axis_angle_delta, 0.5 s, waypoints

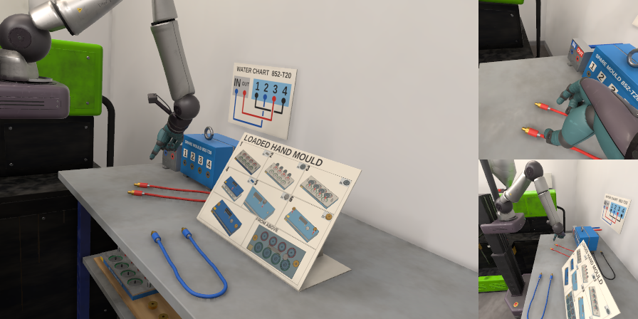R 435 6 149, -36 27 -89, 61 79 0, 32, tips 15 14 124, 15 79 125, 6 43 74, -10 40 66, -22 39 60. Base. Camera -128 -1103 464, 62 74 -24, 78 -62 11

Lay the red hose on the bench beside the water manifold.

position: -0.4 0.0 -2.7; rotation: -0.03 0.06 1.00 0.5; gripper: 1.6; thumb: 0.0 1.1 0.0; index: 0.0 -1.3 0.0; middle: 0.0 0.0 0.0; ring: 0.0 0.0 0.0; little: 0.0 0.0 0.0
base: 0.0 0.0 0.0
